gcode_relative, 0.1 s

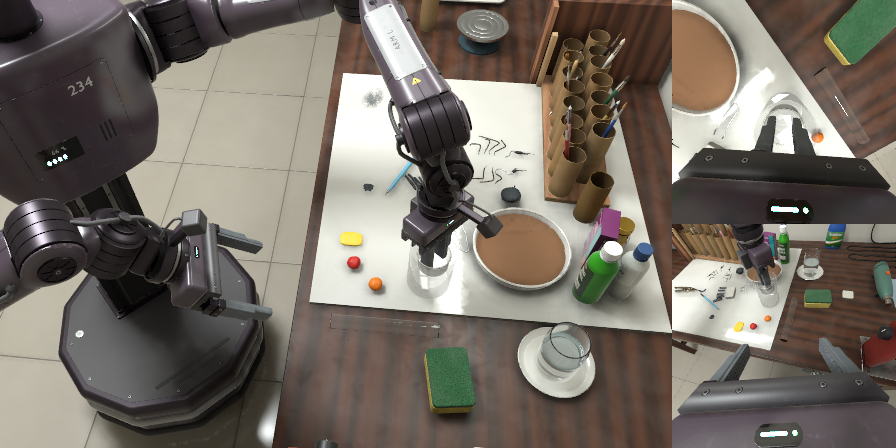R 472 86 195, 36 68 -64, 88 -47 -1, 100. L 559 363 88, 7 0 -100, 4 -100 0, 23. Camera 890 -97 915, -47 37 -80, 63 78 -1

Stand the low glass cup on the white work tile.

T1 G91 G1 X-0.3 Y0.2 Z0.1
T2 G91 G1 X-3.7 Y0.1 Z19.6 A0.2 B-3.1 C-0.1 S25.2
